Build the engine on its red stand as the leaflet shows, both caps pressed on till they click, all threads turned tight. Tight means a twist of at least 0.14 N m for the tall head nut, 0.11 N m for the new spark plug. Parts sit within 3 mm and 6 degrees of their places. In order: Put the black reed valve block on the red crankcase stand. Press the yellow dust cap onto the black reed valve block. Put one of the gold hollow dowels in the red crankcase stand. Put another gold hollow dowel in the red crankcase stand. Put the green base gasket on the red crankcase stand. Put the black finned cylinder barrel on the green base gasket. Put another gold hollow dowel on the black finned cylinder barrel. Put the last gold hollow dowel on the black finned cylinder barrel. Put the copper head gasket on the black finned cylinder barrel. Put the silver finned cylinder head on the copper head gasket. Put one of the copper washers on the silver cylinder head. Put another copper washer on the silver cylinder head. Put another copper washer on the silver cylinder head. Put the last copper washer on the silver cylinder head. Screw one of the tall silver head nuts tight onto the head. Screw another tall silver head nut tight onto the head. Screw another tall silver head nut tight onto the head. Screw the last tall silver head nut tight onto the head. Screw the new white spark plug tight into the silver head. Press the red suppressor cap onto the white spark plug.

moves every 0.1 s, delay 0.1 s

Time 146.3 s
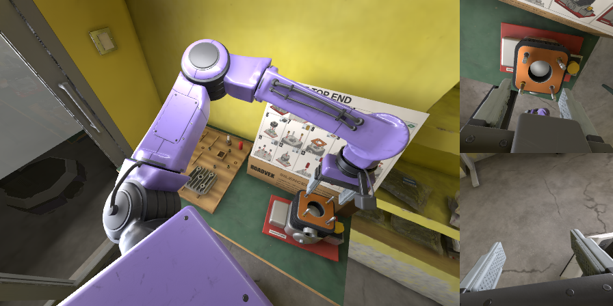C550 R523755149439557445432500574094e578642176 L566610302500600499593500462071e493542336 E548550

L420523536498503502500e418524526
L419524536498503502500e413530519
L419525536498503502500e409537511
L418525536498503502500e408543500
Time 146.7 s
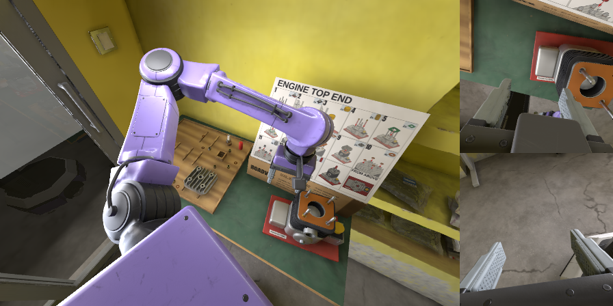C550 R523755148439557445432500574094e579642176 L541617314499600497591500460071e468549344 E548550

L418525536e406552489
L418525535498503502500
L419525535
L419525535498503502500
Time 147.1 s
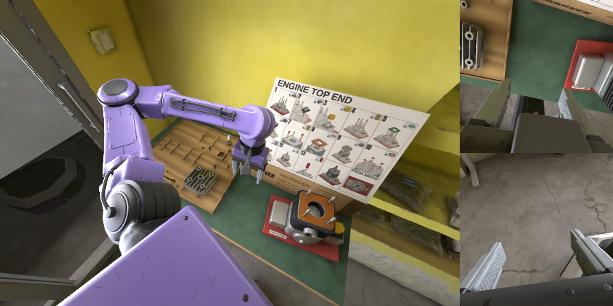C550 R523754148439557445432500574094e579642176 L515624326499600495590499457071e437564343 E548550

L419525536498503502500
L420525535498503503500
L425524533
L433524529499502503500
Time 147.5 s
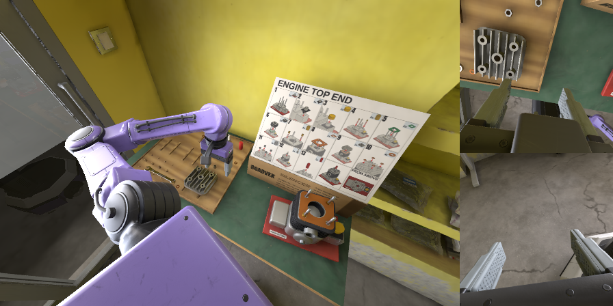C550 R523754148439557445432500574094e579642176 L490632337498600492589498454071e413587325 E548550

L448529522
L464535515
L480537508500501502500
L491534504
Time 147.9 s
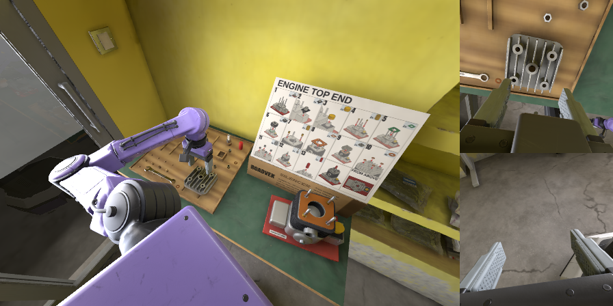C550 R523755148439557445432500574094e579642176 L474641344497600491588499453071e405598309 E548550

L497523501
hold
hold
hold
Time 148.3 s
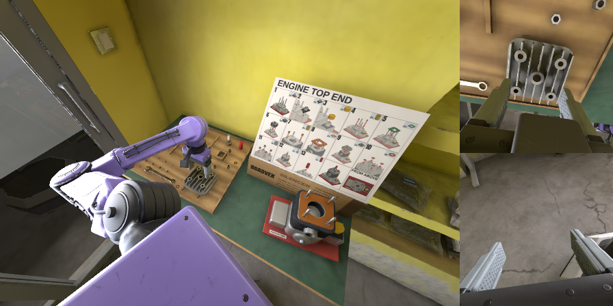C550 R523754148439557445432500574094e579642176 L473648345495600491588500453071e404602306 E548550

hold
L500508501
L500516501e502510495
L500526500e503515492
L500531500500501499500
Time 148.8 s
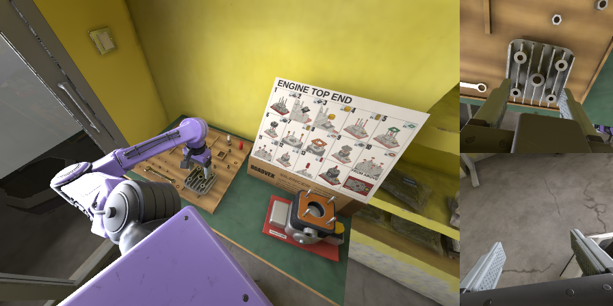C550 R523755148439557445432500574094e579642176 L473650345495600491588500453071e405603305 E548550

L500529499
L500522499
L500513499
hold
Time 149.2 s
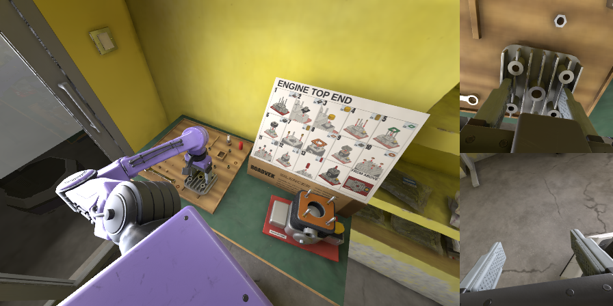C550 R523755148439557445432500574094e578642176 L473660345496600491588499452071e406607303 E548550

hold
hold
hold
L500500500500499500460
L500500500500500500460
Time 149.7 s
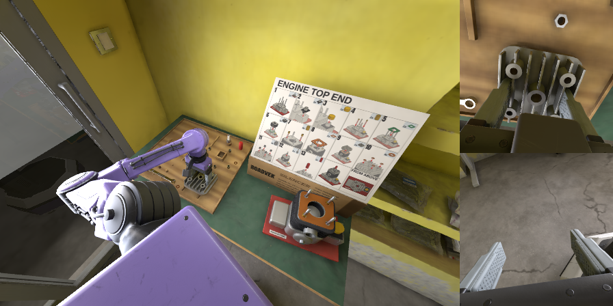C550 R523755148439557445432500574094e578642176 L473661345496600491588499452071e406608302 E548550

L500500500500500500460
L500500500500500500490
L500500500500500500490
L500500500500500500490
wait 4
L501487499
L504475498e498490508
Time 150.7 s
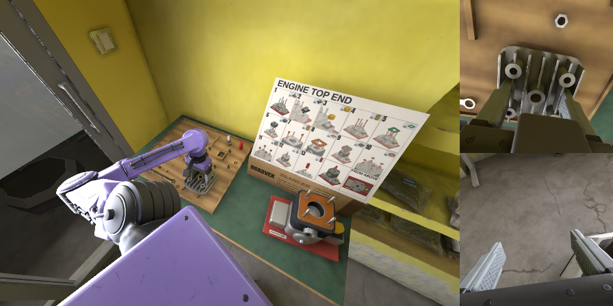C550 R523755148439557445432500574094e578642176 L473661345496600491588499452069e406608302 E548550

L514467493501499500500e500485516
L525468487501499500500e503482525
L541465480501498500500e510475540
L554461474501498499500
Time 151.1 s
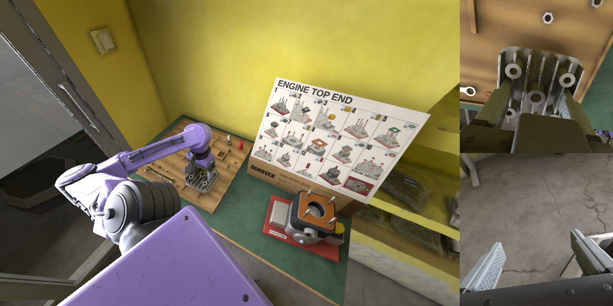C550 R523754148439557445432500574094e579642176 L478652342496600492588500453069e406604306 E548550

L563456470502497499500
L567455467502497499500
L568454465502497498500
L569454464502497498500
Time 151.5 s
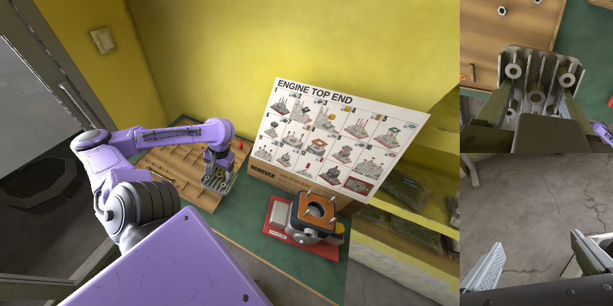C550 R523754148439557445432500574094e579642176 L497639333497600494590500456069e413590325 E548550

L569454465502497498500
L569453466502497498500
L570453465502497498500
L570453465503497498500e581430501
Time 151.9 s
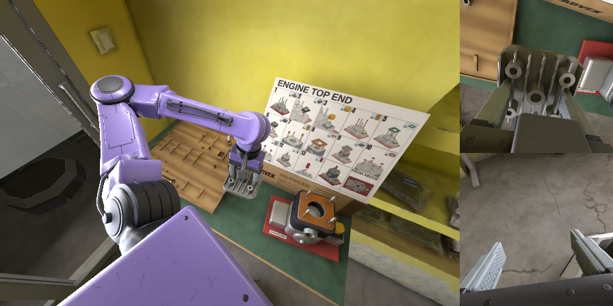C550 R523754148439557445432500574094e578642176 L519625323498600496591500459069e435562341 E548550

L569454465503497498500e578441492
L567455466502497498500e572453485
L558461470501497498500
L547470476501498498500
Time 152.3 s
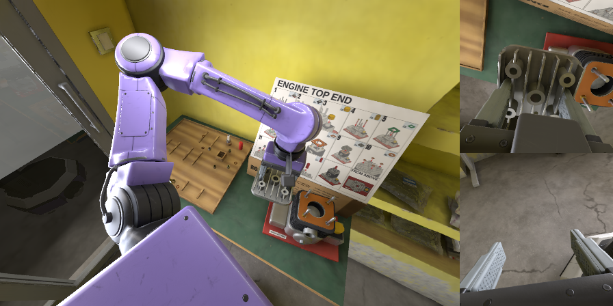C550 R523755148439557445432500574094e578642176 L540611312499600500593501462069e460541340 E548550

L531487484
L518503491
L508509496
L503507500
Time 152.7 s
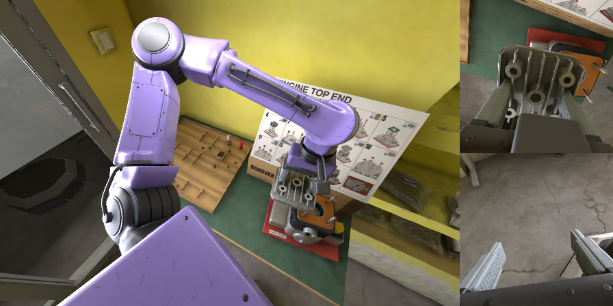C550 R523754148439557445432500574094e579642176 L550608307500600500593500464069e473534336 E548550

hold
hold
hold
hold
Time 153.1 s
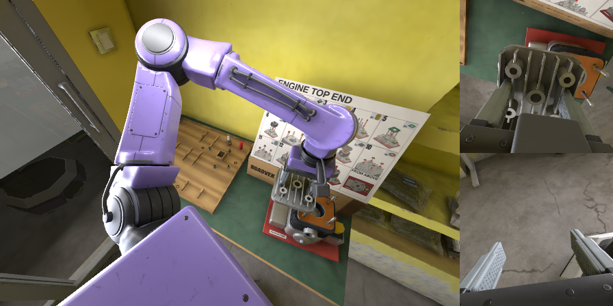C550 R523754148439557445432500574094e579642176 L551609307501600500593500464069e474535336 E548550

hold
L505498498
L511498495e512500499
L523498490e525499495
L533499486500499500500e536499491
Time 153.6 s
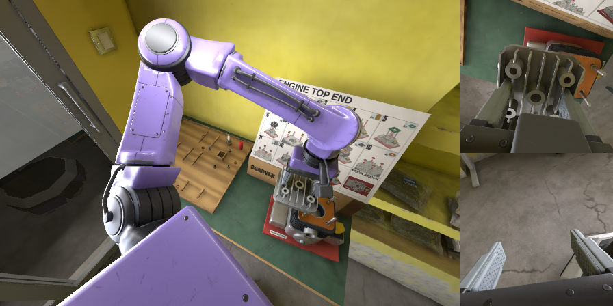C550 R523754148439557445432500574094e579642176 L553610306501600500593500464069e476535336 E548550

L542499482e543498486
L544499481e544500484
L537501484
L527503488
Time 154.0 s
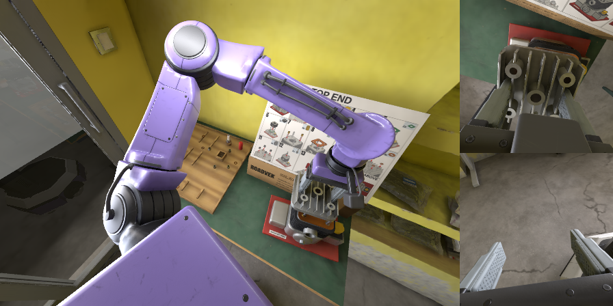C550 R523755148439557445432500574094e578642176 L565610301500600500594500465069e488535332 E548550

L515508493
L506511497
L501512499
L500509500
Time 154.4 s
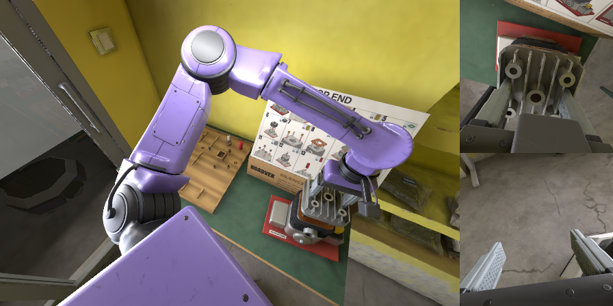C550 R523755148439557445432500574094e578642176 L571613299501600500594500465069e495536330 E548550

L500505499
hold
hold
hold
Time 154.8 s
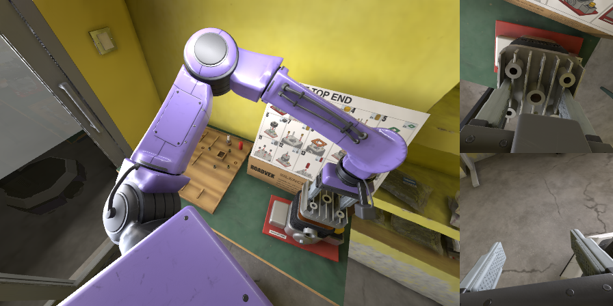C550 R523755148439557445432500574094e578642176 L571615299501600500594499465069e496536330 E548550

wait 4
L499498500
hold
hold
L499504499
L499510499
L499516499e505508503
L500517500e505509504
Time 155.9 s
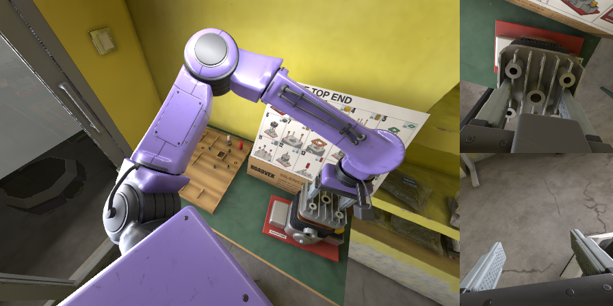C550 R523755148439557445432500574094e578642176 L571617299501600500594499465069e496537330 E548550

L499513500
hold
L499501499
hold
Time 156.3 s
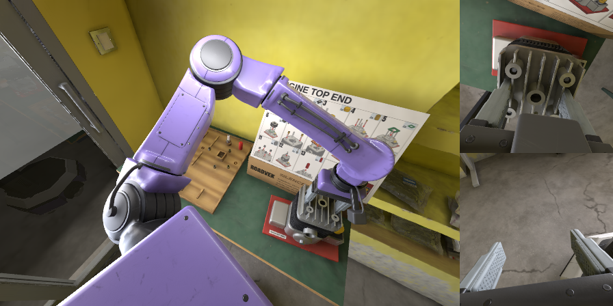C550 R523755148439557445432500574094e578642176 L570622299501600500593500465069e498539331 E548550

hold
L500500499
L500501500
L500504500
L500507500
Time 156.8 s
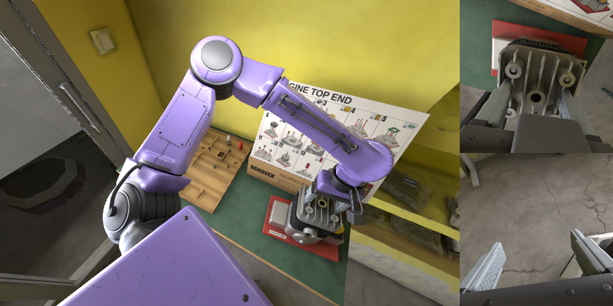C550 R523755148439557445432500574094e578642176 L570623298501600500593500464069e498540331 E548550

L499507500
L499505499
L499502499
hold
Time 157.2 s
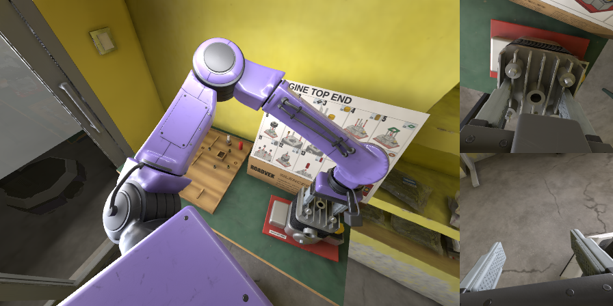C550 R523755148439557445432500574094e578642176 L570625299501600500594500465069e499540331 E548550

hold
L500499500
L500500500500500500510
hold
hold
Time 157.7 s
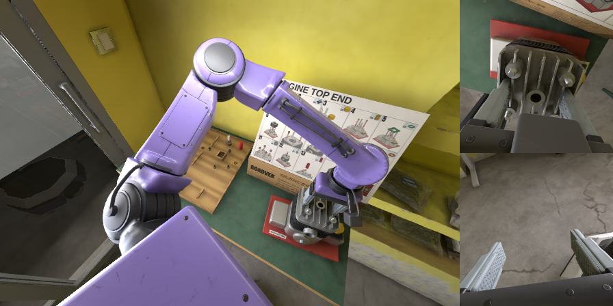C550 R523755148439557445432500574094e578642176 L571625299501600500593500464078e499541331 E548550

L500499500500500500494
hold
L500499500500500500494
L500501500
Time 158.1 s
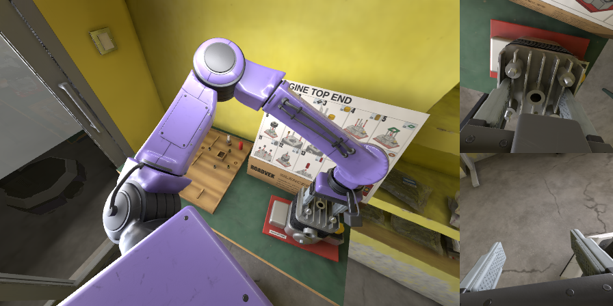C550 R523755148439557445432500574094e578642176 L571625299501600500593500464071e499540331 E548550

hold
hold
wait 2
L499488500
L499475500e492491498
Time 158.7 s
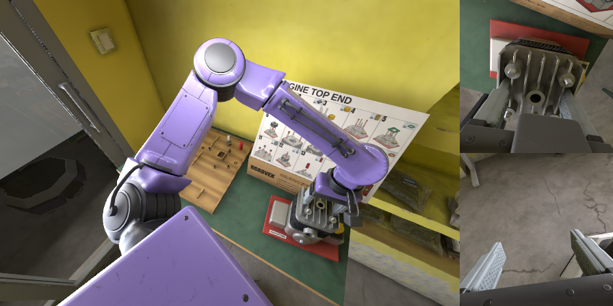C550 R523755148439557445432500574094e578642176 L571626299501600500593500464071e499541331 E548550

L496459502e485485498
L491453506e479484499
L479466515e470488506
L467486525e461497515
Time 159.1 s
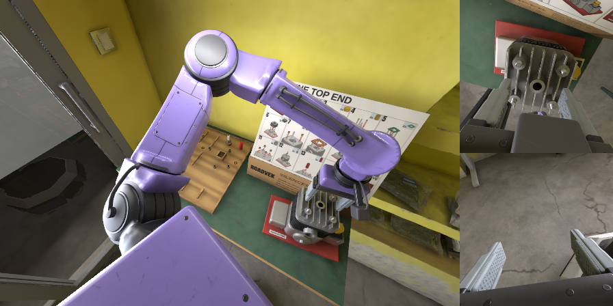C550 R523755148439557445432500574094e578642176 L570615299501600500593499464071e495537331 E548550

L452508536e449508523
L442520544e438516527
L434527549e430524526
L431529550e425530522
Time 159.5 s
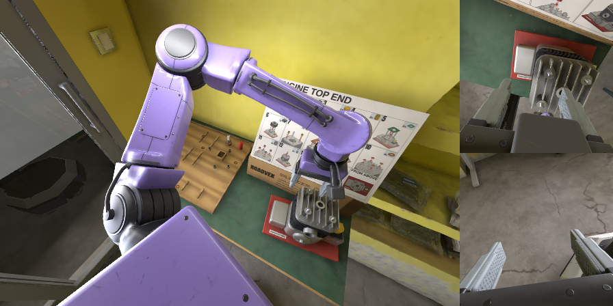C550 R523755148439557445432500574094e578642176 L557614309501600500593499464071e480537337 E548550

L430530550e422537516
L431530550e420544509
L431530550e419551501
L431530550500499501460e420558492
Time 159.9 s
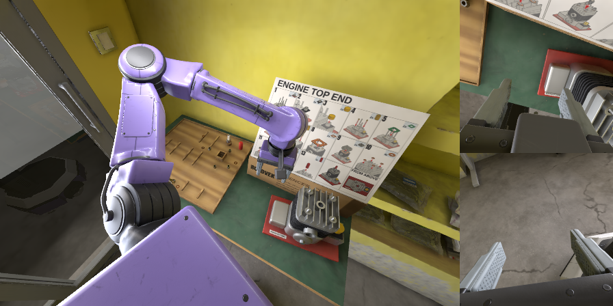C550 R523755148439557445432500574094e579642176 L535623325502600500593499464071e455548343 E548550

L431530550501499501460e424566483
L432531552501499501460
L435531554501500502486
L439531558
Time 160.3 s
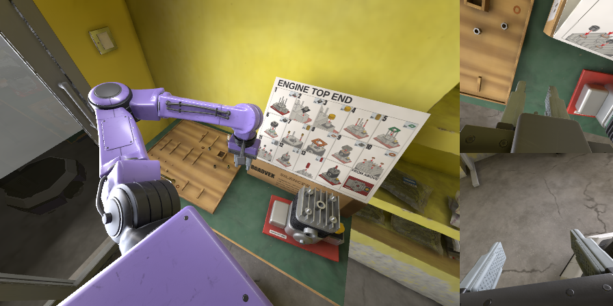C550 R523754148439557445432500574094e579642176 L514632342502600500594498465029e429568339 E548550

L442531562500500502500
L444531565
L445531567
L446531568501499501500
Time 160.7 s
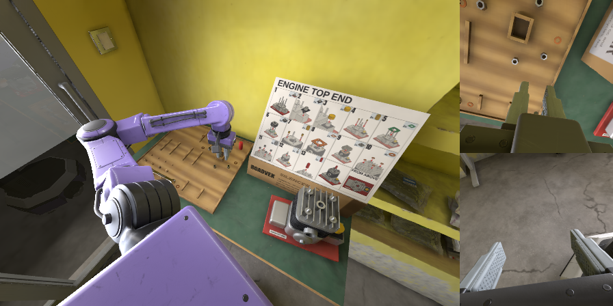C550 R523754148439557445432500574094e579642176 L495641361501600500594498465024e417587329 E548550

L447531568
L449529566501499501500
L455524558
L463521547
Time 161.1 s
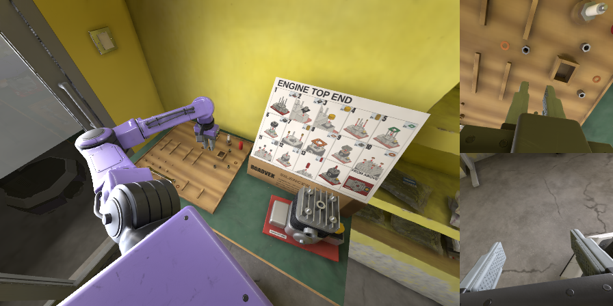C550 R523754148439557445432500574094e579642176 L479651382501600499594499466024e415590327 E548550

L476522532
L486525519
L493520509
hold
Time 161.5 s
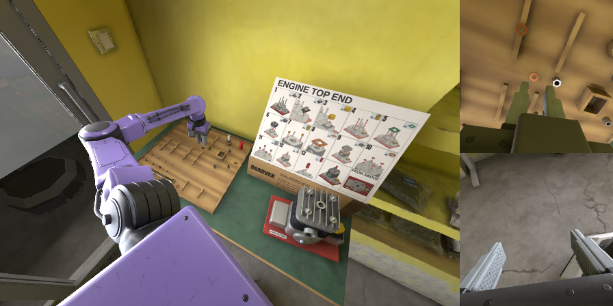C550 R523754148439557445432500574094e579642176 L469658394501600499594499466024e418586330 E548550

hold
hold
hold
hold
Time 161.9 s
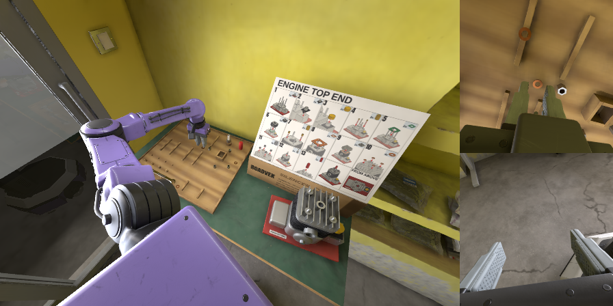C550 R523754148439557445432500574094e579642176 L469661395500600500594500466024e418586331 E548550

hold
hold
L500500501
hold
L501500501
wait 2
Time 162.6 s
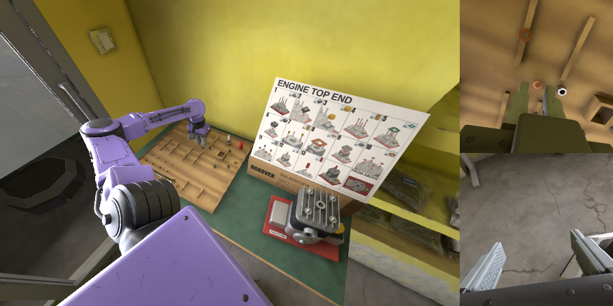C550 R523754148439557445432500574094e579642176 L469662395500600500594500466024e418585331 E548550

hold
L500506499
L501512498500500501500
L501517498
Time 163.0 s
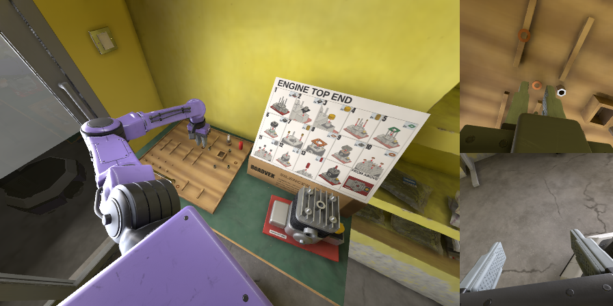C550 R523754148439557445432500574094e579642176 L469662395500600500594500466024e419585331 E548550

L501517499
L501512500
L500507500
hold
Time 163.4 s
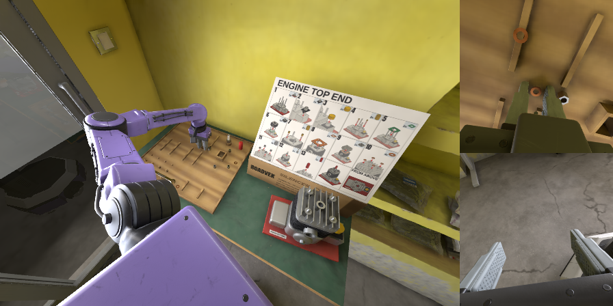C550 R523754148439557445432500574094e579642176 L469667395499600500594501466024e421582334 E548550

hold
hold
L500501500500500500497
hold
